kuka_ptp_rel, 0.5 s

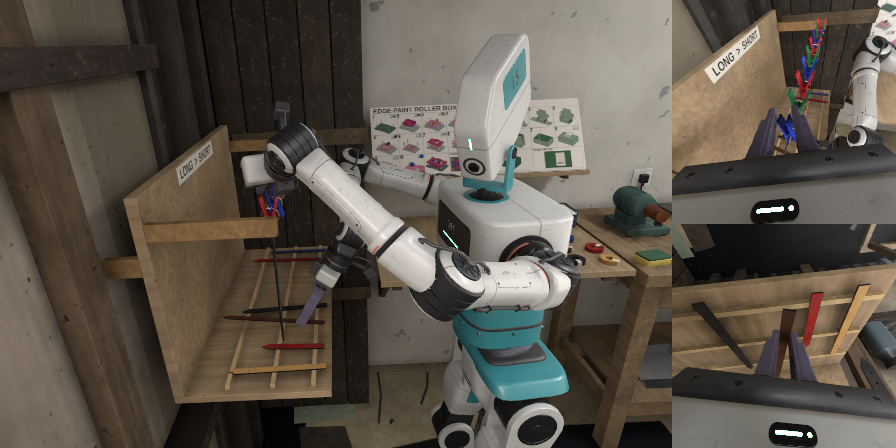R joints 110 15 -109 105 -107 72 -66, 515 -13 1016, 51 2 -86, 27 94 18, 17. L joints 111 32 -69 64 -52 74 -30, 561 39 1389, 23 -85 -48, -97 -26 0, 26. Torso joints 401. Base. Camera 499 900 1658, -8 -92 -39, -99 11 -5

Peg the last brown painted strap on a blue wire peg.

R: PTP_REL {A1 0.28, A2 6.86, A3 10.39, A4 7.42, A5 -8.42, A6 1.59, A7 54.81}
R: GRIP(0.0)
L: PTP_REL {A1 0.07, A2 -0.06, A3 0.02, A4 -0.19, A5 0.03, A6 0.12, A7 -0.04}
L: GRIP(11.7)
SET_torso({t1 -0.8})
